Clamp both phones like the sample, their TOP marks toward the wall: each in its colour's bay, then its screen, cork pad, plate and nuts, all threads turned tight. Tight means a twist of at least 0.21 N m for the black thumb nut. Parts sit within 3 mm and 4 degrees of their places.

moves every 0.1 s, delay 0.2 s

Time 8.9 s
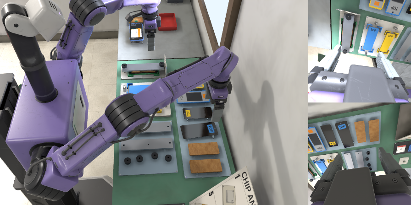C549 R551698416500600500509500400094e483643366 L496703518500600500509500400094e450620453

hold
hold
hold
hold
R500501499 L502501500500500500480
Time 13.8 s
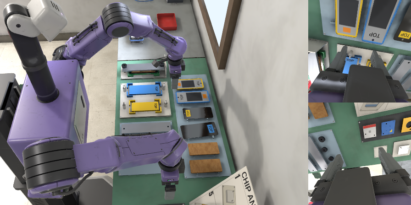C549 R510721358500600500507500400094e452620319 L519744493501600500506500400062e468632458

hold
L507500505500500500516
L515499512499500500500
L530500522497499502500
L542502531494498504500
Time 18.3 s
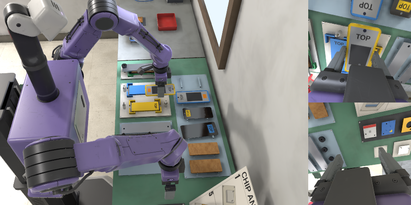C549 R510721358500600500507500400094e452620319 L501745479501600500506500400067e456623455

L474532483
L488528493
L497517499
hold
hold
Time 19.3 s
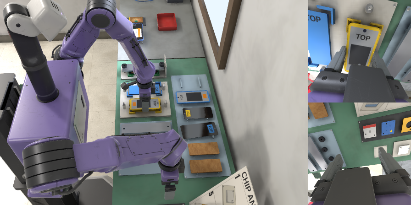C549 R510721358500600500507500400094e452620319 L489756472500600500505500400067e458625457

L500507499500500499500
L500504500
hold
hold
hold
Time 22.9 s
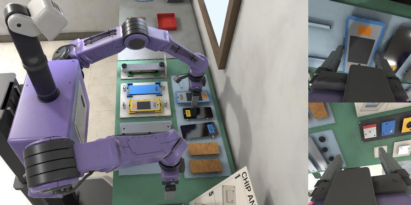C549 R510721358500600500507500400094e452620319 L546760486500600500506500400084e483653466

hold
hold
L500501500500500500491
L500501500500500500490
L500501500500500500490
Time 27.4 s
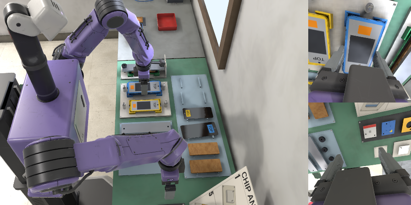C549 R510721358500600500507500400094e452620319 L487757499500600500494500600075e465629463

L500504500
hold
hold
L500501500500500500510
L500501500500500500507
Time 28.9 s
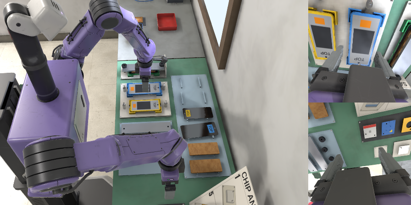C549 R510721358500600500507500400094e452620319 L492747496500600500506500600082e460625456

L536499478499559501490
L534500479499561500500
L532500479499561499500
L532500479500561499500
L532500479500561500500
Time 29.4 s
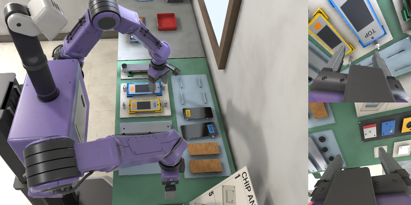C549 R510721358500600500507500400094e452620319 L507745487499600500580501560072e461626458

L533500479500561500500
L532500479499561500500
L532500480499560500500
L532500480500560500500
L533499480500560499500
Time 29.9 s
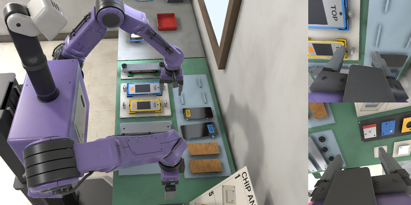C549 R510721358500600500507500400094e452620319 L521745478499600500596501472072e465629465

L533500479500561499500
L534500478499561500500
L536502476499559500500
L538508475499547500500
L538516476500534500500
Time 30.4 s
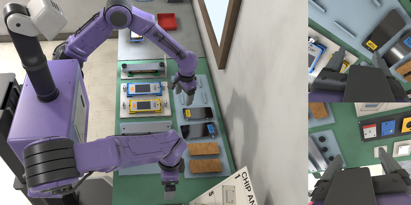C549 R510721358500600500507500400094e452620319 L536745469500600500536500407072e472636471

L527522482500518499500
L514523490
L503516497500501499500
hold
hold
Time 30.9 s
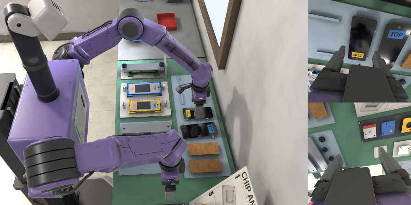C549 R510721358500600500507500400094e452620319 L547753462500600500505500400072e480647471

L500500500
hold
L501502500
L505508501
L509515501
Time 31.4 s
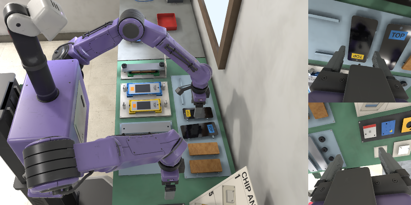C549 R510721358500600500507500400094e452620319 L547753462500600500506500400072e480648471

L510520501
L508519500
L504513500
hold
hold
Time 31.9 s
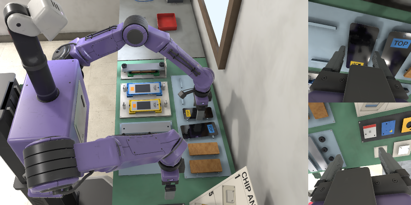C549 R510721358500600500507500400094e452620319 L550760462500600500506500400072e484654470

hold
L500500500500500500487
L500500500
hold
hold
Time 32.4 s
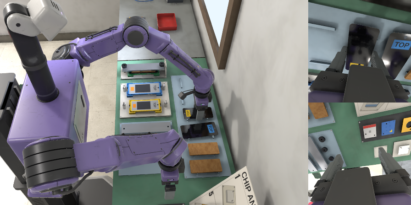C549 R510721358500600500507500400094e452620319 L550760462500600500506500400063e484654470

L500500500500500500495
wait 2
L500492500
L499482500
L495465501500503500500
L488456502500508500500
L476461504500523500500
L466475506500538501500
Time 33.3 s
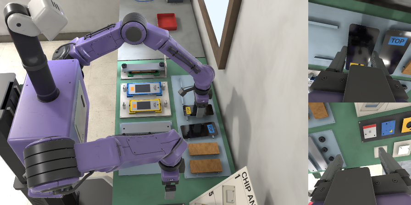C549 R510721358500600500507500400094e452620319 L549751462500600500503500400063e480648471

L463489506500550501500
L465496506500555501500
L468499505500556501500
L469500505500556501500
L469500505500555501500e483497535
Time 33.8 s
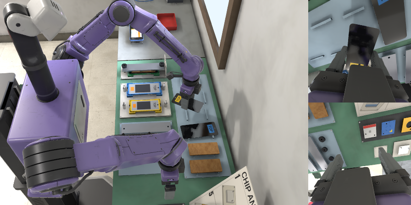C549 R510721358500600500507500400094e452620319 L534745465500600500438500421063e471637482

L469500505500555500500
L469500505500555500500
L469500505500556500500
L469500505500556501500
L469500505500556501500
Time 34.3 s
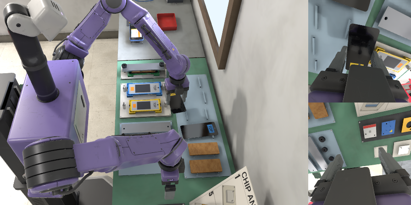C549 R510721358500600500507500400094e452620319 L521745467500600500400500493063e463636496

L469500505500555501500e481511535
L469500505500555500500e479513535
L469500505500555500500e478515535
L468500505500555500500
L466500505500555500500
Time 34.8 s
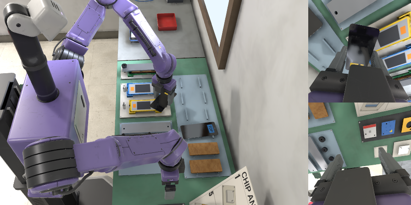C549 R510721358500600500507500400094e452620319 L507745469500600500429500570063e454641511

L462503506500553500500
L462514506500541501500
L465524505500526501500e487520520
L477529503500512501500
L489525502
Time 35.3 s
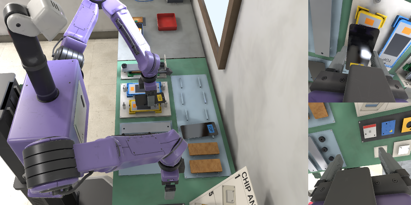C549 R510721358500600500507500400094e452620319 L492748471500600500490500600063e444648523

L498516501
L500507500
hold
hold
L499502500
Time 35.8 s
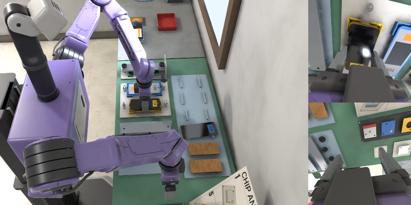C549 R510721358500600500507500400094e452620319 L489755472500600500494500600063e446652524

L500505500
L500506500
L500505500
L500503500
hold
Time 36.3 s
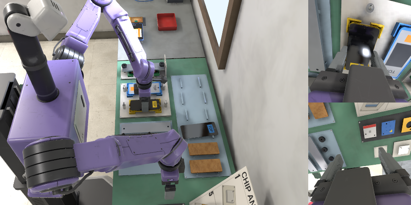C549 R510721358500600500507500400094e452620319 L489757472500600500494500600063e447652524

hold
L500501500500500500500
hold
L500501500500500500510
L500501500500500500507
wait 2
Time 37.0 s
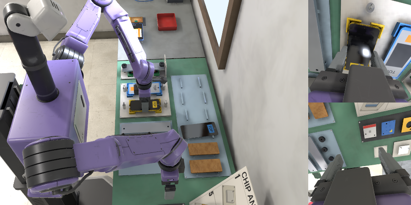C549 R510721358500600500507500400094e452620319 L489757472500600500494500600073e447652524

L500498500
L499491500
L501482499500499500500
L509470494500495500500
L518464489500487500500e501482487
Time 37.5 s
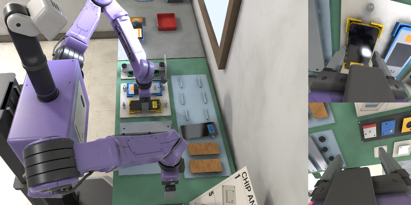C549 R510721358500600500507500400094e452620319 L489755472500600500494500600070e445651524

L528471483500471500500e515477476
L534483479500454501500e527476465
L535495478500443501500e533476458
L533499479500439500510e530479456
L531500480500439499500e526482457
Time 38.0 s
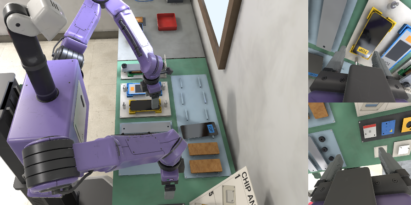C549 R510721358500600500507500400094e452620319 L500745465499600500449499586070e452641513

L530499481500439499500
L530499482500439500500
L530500482500438500500
L530500482500438500500
L530500481500438499500
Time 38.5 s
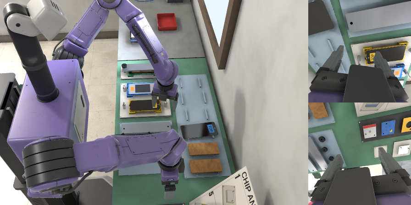C549 R510721358500600500507500400094e452620319 L514745457499600500401499511080e463635494

L530500481500439499500
L530500481500439499500e514503459
L530500481500439500500
L531500481500439500500
L532500481500439500500
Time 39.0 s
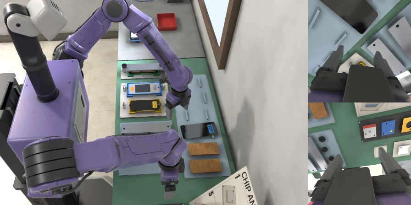C549 R510721358500600500507500400094e452620319 L527745448500600500432500426080e470634475

L534501479500441499500
L536508477500451499500
L537516477500464499500
L527522483500480500500
L514523492
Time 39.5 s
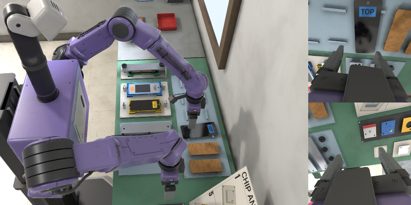C549 R510721358500600500507500400094e452620319 L542747439500600500506500400080e477643458

L504516499
L500508501500500499500
hold
hold
hold
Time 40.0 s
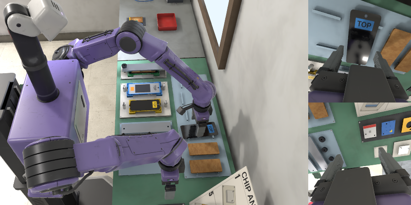C549 R510721358500600500507500400094e452620319 L546753437500600500514500401080e480649455

L505508501
L509515502
L509521502
L507519501
L503513501
